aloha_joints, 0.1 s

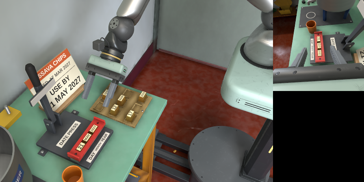R joints 3 52 49 107 44 12 73, 460 448 147, 0 77 -64, 100 0 0, 62. Torso joints 530. Camera 114 899 767, 29 -62 -72, -90 -43 0
[0.049, 0.906, 0.855, 1.862, 0.770, 0.203, 1.266, 0.56, 0.530]

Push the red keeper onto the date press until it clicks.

[-0.017, 0.962, 0.833, 1.806, 0.767, 0.181, 1.263, 0.49, 0.529]
